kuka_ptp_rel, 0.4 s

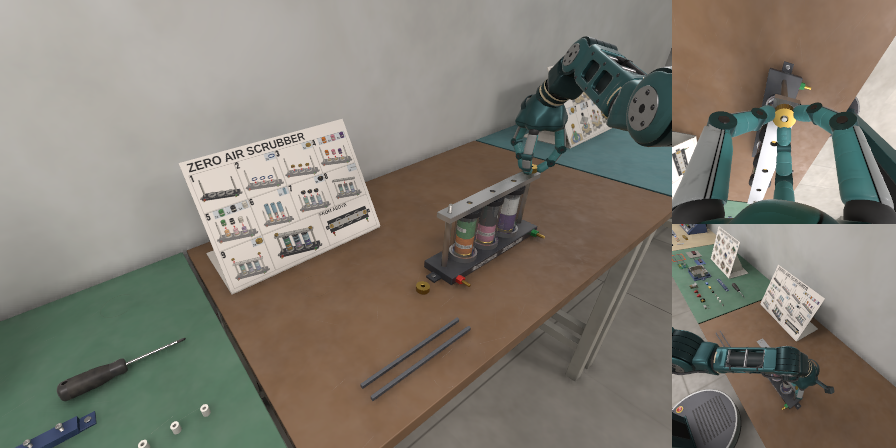R joints 42 34 67 19 -65 150, 505 -342 974, 0 0 -100, -97 25 0, 21, tips 0 -20 152, 18 11 151, -13 7 151. Torso joints 822. Base. Camera 109 435 1336, 72 -44 -53, -56 -82 -8

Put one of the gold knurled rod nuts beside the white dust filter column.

PTP_REL {A1 -1.74, A2 -0.67, A3 1.34, A4 -9.41, A5 2.30, A6 15.22}
GRIP(5.8)
SET_index({index_x 0.4, index_y -0.1, index_z 0.9})
